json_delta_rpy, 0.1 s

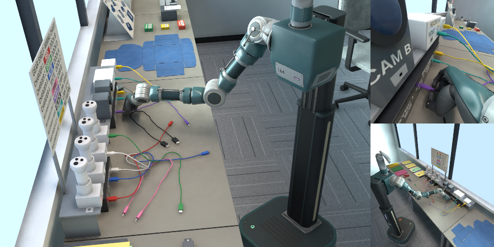R 464 -676 19, 44 -26 -86, -51 -86 0, 5, tips 17 32 106, 18 60 107, 6 44 70, -10 41 63, -22 40 57. Base. Camera 1196 977 1168, -45 -69 -57, -82 58 -5

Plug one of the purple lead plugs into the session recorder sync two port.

{"arm": {"position": {"x": -6.2, "y": 4.5, "z": 8.1}, "rotation": {"roll": -0.1, "pitch": 0.0, "yaw": 0.5}, "grip": 0.15, "ring": {"ring_x": 0.0, "ring_y": -0.1, "ring_z": 1.7}}, "base": {"forward": 0.0, "left": 0.0, "turn_left": -0.1}}
